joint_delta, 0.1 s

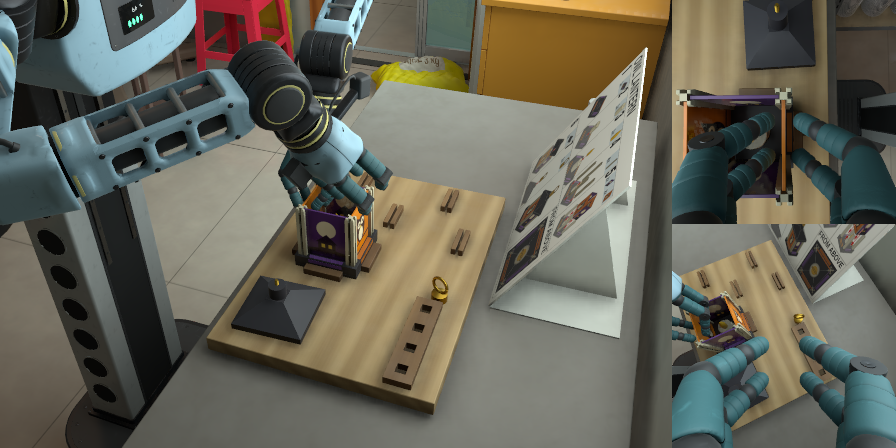R joints 64 62 -63 114 -89 66 -108, 486 -150 283, 23 50 -83, 91 -42 0, 25, tips 19 -20 131, 19 21 131, -19 23 131, -19 -23 131. L joints 74 37 -103 117 -111 54 -97, 352 2 128, 1 -39 -92, -100 2 -2, 15, tips 19 16 131, 19 -15 131, -19 -16 131, -19 15 131. Torso joints 757. Base. Camera 736 -826 798, -30 72 -62, 93 36 -3

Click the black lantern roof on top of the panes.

R477523483545460477541512t500494500i500506500m500504500r500496500 L531514513528530519509501t500500500i500500500m500500500r500501500 T501 B500500500
